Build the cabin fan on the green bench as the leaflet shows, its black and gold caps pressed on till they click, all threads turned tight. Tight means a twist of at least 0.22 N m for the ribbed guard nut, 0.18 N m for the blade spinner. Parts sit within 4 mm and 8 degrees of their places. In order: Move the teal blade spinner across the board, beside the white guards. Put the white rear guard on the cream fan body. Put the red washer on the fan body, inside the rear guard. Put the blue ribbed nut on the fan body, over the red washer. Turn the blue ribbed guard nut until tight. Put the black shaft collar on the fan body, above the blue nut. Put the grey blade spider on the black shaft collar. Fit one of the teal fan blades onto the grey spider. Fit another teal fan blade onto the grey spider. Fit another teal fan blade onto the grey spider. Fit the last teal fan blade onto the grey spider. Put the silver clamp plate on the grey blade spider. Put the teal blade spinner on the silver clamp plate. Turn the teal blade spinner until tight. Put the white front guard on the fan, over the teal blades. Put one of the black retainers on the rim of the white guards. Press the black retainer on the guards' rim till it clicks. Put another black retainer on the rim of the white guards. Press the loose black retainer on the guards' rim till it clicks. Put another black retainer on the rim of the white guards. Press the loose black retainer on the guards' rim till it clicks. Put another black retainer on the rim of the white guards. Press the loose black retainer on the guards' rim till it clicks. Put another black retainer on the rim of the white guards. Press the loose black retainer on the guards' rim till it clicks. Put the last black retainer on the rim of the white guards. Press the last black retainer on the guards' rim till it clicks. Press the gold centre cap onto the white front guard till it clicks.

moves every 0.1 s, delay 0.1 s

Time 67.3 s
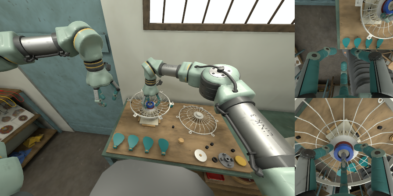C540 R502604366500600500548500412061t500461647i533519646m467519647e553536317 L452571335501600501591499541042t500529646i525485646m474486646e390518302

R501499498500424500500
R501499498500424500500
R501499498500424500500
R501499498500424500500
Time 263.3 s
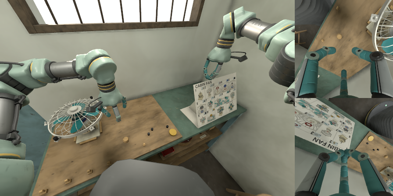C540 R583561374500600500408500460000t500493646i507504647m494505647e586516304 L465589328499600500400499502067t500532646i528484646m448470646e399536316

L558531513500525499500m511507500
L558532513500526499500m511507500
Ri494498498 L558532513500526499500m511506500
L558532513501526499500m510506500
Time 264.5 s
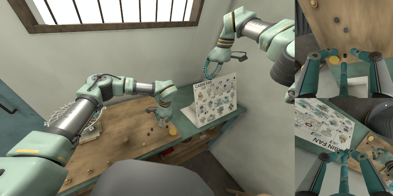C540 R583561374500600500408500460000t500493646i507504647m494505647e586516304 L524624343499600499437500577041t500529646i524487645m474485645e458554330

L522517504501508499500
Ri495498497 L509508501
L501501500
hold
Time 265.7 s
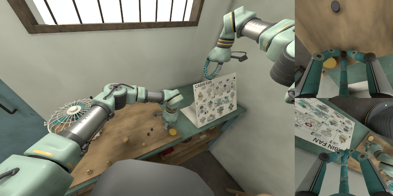C540 R583561374500600500408500460000t500493646i507505647m494505647e586516304 L531637346500600500444500583017t500516647i515491647m486491647e464562328

Lt500497500i497501500m503502500
L499499499500500500500t500497499i497502499m504502499
Lt500493497i491505496m509505496
L499499499t500489494i486508491m515509491
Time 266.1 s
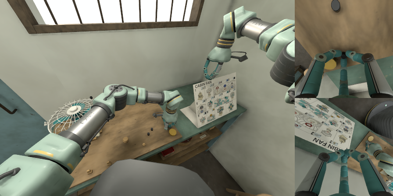C540 R583561374500600500408500460000t500493646i507505647m494505647e586516304 L531637346500600500444500583011t500514646i512493646m489493646e464562328

Lt500488494i485508491m515509490
Lt500489495
Li487507492
L498497499
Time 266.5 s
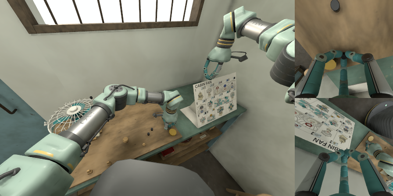C540 R583561374500600500408500460000t500493646i507505647m494505647e586516304 L531637346500600500444500583009t500512646i511494645m490494645e464562328

Rt500504498 L492488499500503500500
L483478500500507500500
L469469501501514500500
L456465502500519500500
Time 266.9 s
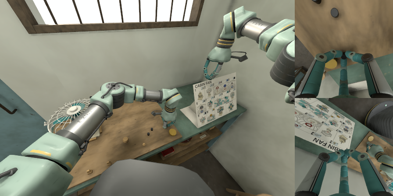C540 R583561374500600500408500460000t500493646i507505647m494505647e586516304 L526632346500600500450500587009t500513646i511494645m490494645e459558330

L447463502500524500500
L443463502500527500500
L443463502500530500500
L443464501499531500500
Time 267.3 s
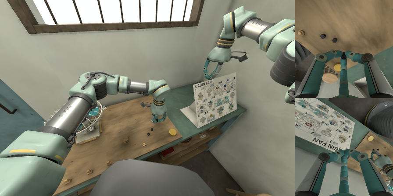C540 R583561374500600500408500460000t500493646i507505647m494505647e586516304 L508620347500600501479499598009t500513646i511494645m490494645e440547330

L443465502499532501500
L443466502500533501500
L442466502500534500500
L442466502500535500500
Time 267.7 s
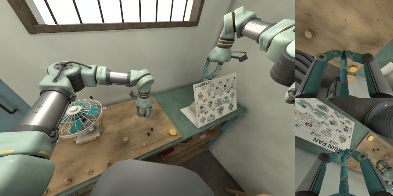C540 R583561374500600500408500460000t500493646i507505647m494505647e586516304 L489608348500600501517499599009t500513646i511494645m490494645e422537326

L442466502500535500500
L442467502500534501500
L442468502499533501500
L441470502499533501500
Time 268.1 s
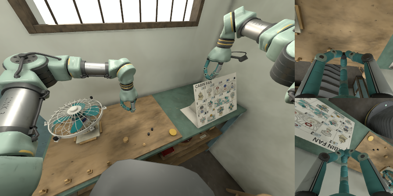C540 R583561374500600500408500460000t500493646i507505647m494505647e586516304 L472599349501600501550499586009t500513646i511494645m490494645e410530320

L440472502500532500500t500489494m513509491
L439474502500530500500
L439480502500528500500
L442488502500525501500i487506493
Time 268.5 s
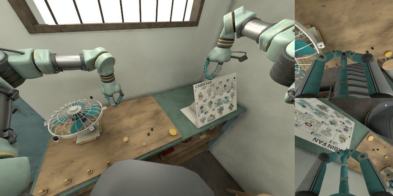C540 R583561374500600500408500460000t500493646i507505647m494505647e586516304 L448589350501600500580499559009t500512645i511494645m490494645e391524307

L454502501500521501500
L469512501500515501500
L485513500500509501500
hold
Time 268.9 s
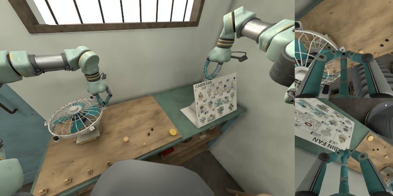C540 R583561374500600500408500460000t500493646i507505647m494505647e586516304 L436591350500600500591500542009t500512645i511493645m490494645e385526302

L499502499
hold
hold
hold
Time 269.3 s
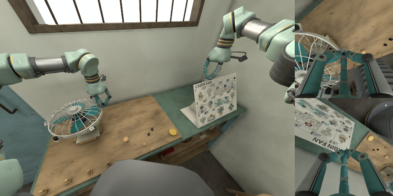C540 R583561374500600500408500460000t500493646i507505647m494505647e586516304 L435592350500600500591500541009t500512645i511493645m490494645e384526301

hold
L501498499
L502498499
hold
L502498499
hold
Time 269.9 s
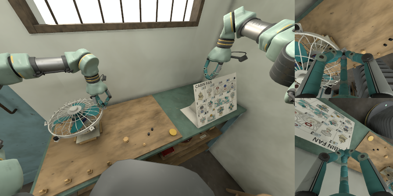C540 R583561374500600500408500460000t500493646i507505647m494505647e586516304 L435592350500600500591500541009t500512645i511493645m490494645e384526302

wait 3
L501501498
L501502498
L501504498
L501504499
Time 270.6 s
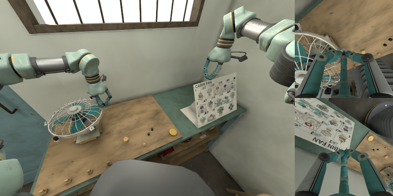C540 R583561374500600500408500460000t500493646i507505647m494505647e586516304 L436593350500600500591500541009t500512645i511493645m490494645e384527302

L501504499
L500504499
L500504498
L500503498
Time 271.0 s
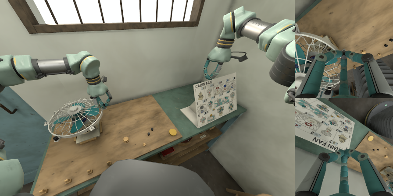C540 R583561374500600500408500460000t500493646i507505647m494505647e586516304 L436594350500600500591500541009t500512645i511493645m490494645e384527302

hold
hold
L501499499
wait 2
Lt500495497i493503497m507505496
